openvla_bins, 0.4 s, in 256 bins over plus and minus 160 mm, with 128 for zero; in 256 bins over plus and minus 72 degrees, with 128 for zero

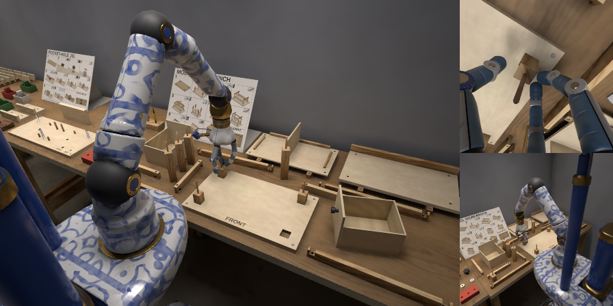R -22 35 1071, 4 87 50, 50 -45 74, 31, tips 0 -51 148, 8 5 147, -9 5 146. Base. Camera 697, -5 -82 -56

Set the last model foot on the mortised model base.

128 122 124 128 128 128 51 128 130 127 128 128 128 128 128 128 128 128 128
